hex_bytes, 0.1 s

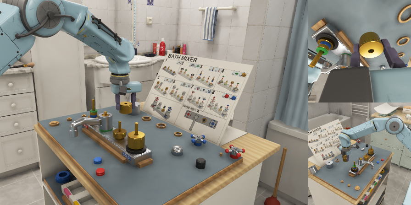R -113 284 828, 0 100 0, 90 0 44, 46. Base. Camera 1179, 1 30 95, 100 -4 0

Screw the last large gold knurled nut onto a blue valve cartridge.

7FD7C37657FD8016D57E2800800800
